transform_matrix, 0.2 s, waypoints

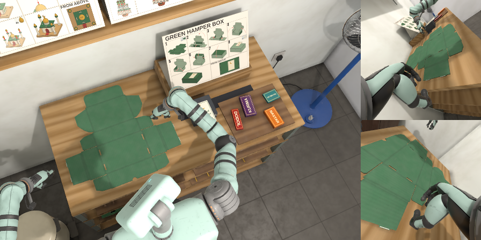R 562 -205 68, -4 -12 -99, 29 95 -12, 15, tips 14 20 90, 14 58 91, 5 37 62. L 464 351 99, 5 -12 -99, -54 83 -13, 13, tips 14 -21 90, 14 -57 90, 5 -36 61. Base. Camera -46 60 1604, 34 -21 -92, -40 -91 6
right matrix: -0.957 0.286 -0.038 0.562 0.288 0.951 -0.115 -0.205 0.004 -0.121 -0.993 0.068; gripper: 0.015; thumb: 0.014 0.020 0.090; index: 0.014 0.058 0.091; middle: 0.005 0.037 0.062
left matrix: -0.840 -0.540 0.050 0.464 -0.542 0.831 -0.124 0.351 0.025 -0.132 -0.991 0.099; gripper: 0.013; thumb: 0.014 -0.021 0.090; index: 0.014 -0.057 0.090; middle: 0.005 -0.036 0.061
base: 0.000 0.000 0.000

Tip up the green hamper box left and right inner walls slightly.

right matrix: -0.958 0.286 -0.031 0.562 0.288 0.950 -0.124 -0.205 -0.007 -0.128 -0.992 0.057; gripper: 0.019; thumb: 0.014 0.017 0.090; index: 0.014 0.062 0.092
left matrix: -0.915 -0.400 0.051 0.485 -0.403 0.903 -0.147 0.334 0.013 -0.155 -0.988 0.090; gripper: 0.020; thumb: 0.013 -0.017 0.090; index: 0.014 -0.062 0.091; middle: 0.005 -0.036 0.062
